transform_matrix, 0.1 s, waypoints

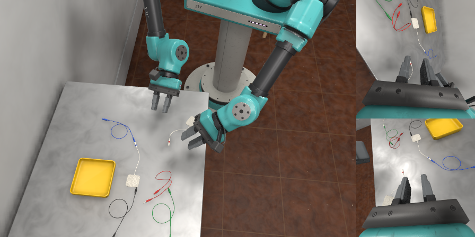R 800 -41 82, 82 11 -56, 13 -99 0, 27. L 880 97 100, 52 -65 -55, -22 -73 65, 26. Camera 1313 258 940, -49 -22 -84, -41 91 0
right matrix: 0.553 0.129 0.823 0.800 0.070 -0.992 0.108 -0.041 0.830 -0.002 -0.557 0.082; gripper: 0.027
left matrix: 0.829 -0.219 0.515 0.880 0.215 -0.725 -0.654 0.097 0.517 0.652 -0.554 0.100; gripper: 0.026

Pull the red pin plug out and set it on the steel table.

left matrix: 0.753 -0.308 0.581 0.895 0.102 -0.819 -0.565 0.101 0.650 0.485 -0.585 0.100
